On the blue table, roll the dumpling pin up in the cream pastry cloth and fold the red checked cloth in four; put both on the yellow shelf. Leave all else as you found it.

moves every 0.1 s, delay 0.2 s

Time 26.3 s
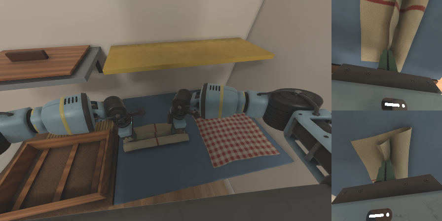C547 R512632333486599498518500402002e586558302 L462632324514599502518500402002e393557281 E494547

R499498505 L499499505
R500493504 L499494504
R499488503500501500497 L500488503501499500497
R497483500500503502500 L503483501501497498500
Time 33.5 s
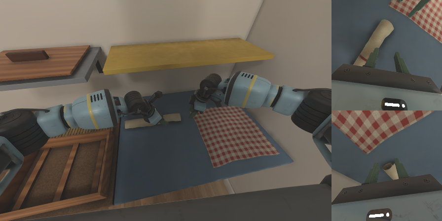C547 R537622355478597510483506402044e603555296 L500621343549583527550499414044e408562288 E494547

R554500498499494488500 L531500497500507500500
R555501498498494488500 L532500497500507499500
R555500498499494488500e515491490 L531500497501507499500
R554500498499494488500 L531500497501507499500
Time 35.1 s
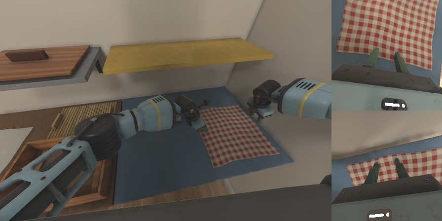C547 R630629349533594505517500401044e628550276 L553629336558581509517499401044e457570290 E494547

R502501500500500499500
hold
R499500500
hold
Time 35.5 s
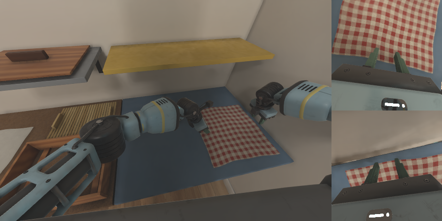C547 R633630349533594506517500401044e628551275 L555630335558581510517499402044e460571288 E494547

hold
R500504499 L499504500
R500509497 L498509499
R501513496 L498513498
R501514497 L498514499
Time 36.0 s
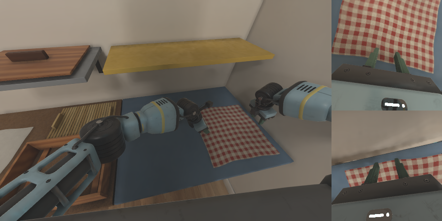C547 R633631349534594506517500401044e628551276 L555631335558581510517500402044e460571288 E494547

R500513498 L499513499500501500500
R499508499 L500508499
R499504499 L500503500
hold
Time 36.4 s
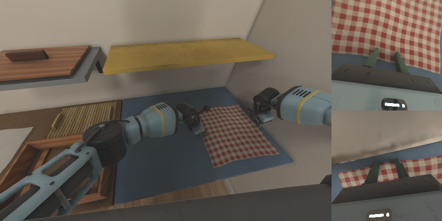C547 R633636348534594506517500401044e628553276 L554637335558581509516500401044e461574287 E494547

L500502500
hold
R500504499500500501490 L499502500500500500490
R501504500500500501490 L499502500500500500490
R502504500500500500490 L497503500500500501490
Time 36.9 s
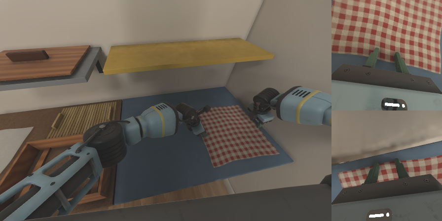C547 R633636348534594506517500401044e628553276 L554637335558581509516500401044e461574287 E494547

R502504500500500500490 L497503500500500501490
R502504500499500500490 L498503501500500501490
R502504500499500500490 L499503501500499501490
R502504500500500500490 L498503501499499501490
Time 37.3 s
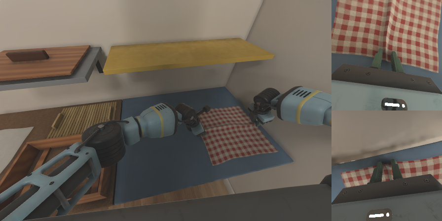C547 R633636348534594506517500401022e628553276 L554637335559580510516500401023e460575287 E494547

R502504500500500500492 L498503501499500501493
R502504500500500500494 L498503501500500501493
L499503500
L499503500500500501495
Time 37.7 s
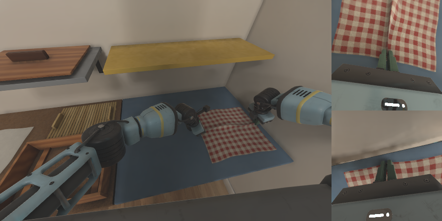C547 R633636348534594506517500401006e628553276 L554637335558581510517500401006e460575287 E494547

hold
R502504499500501500490
R502500499 L499499500
R503496498 L499494500
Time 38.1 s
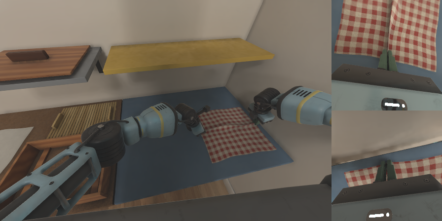C547 R633636348533594506517501401003e628553276 L554637335558580510517501401002e460575287 E494547

R503488499 L498485500
R502479500 L498478500
R501479500 L498479501
R501485500 L498485500
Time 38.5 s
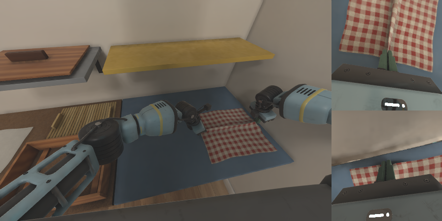C547 R633632348533594506517500401002e629552274 L554632334558581510517500401002e458573288 E494547

R502492500 L499492500
hold
hold
hold
